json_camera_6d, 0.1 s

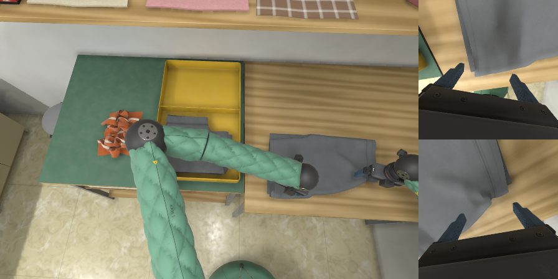R 655 161 972, 1 34 94, 94 31 -12, 105. L 305 189 965, 1 33 94, 90 41 -16, 103. Base. Camera 1046, -1 -37 -93
{"right": {"position": [0.655, 0.161, 0.972], "rotation": [0.329, -0.891, 0.313, 0.944, 0.306, -0.123], "gripper": 0.105}, "left": {"position": [0.305, 0.189, 0.965], "rotation": [0.437, -0.850, 0.294, 0.899, 0.408, -0.158], "gripper": 0.103}, "base": [0.000, 0.000, 0.000]}

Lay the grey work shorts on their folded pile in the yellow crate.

{"right": {"position": [0.648, 0.159, 0.965], "rotation": [0.473, -0.829, 0.297, 0.881, 0.439, -0.178], "gripper": 0.102}, "left": {"position": [0.307, 0.172, 0.963], "rotation": [0.558, -0.779, 0.287, 0.830, 0.520, -0.203], "gripper": 0.103}, "base": [0.000, 0.000, 0.000]}
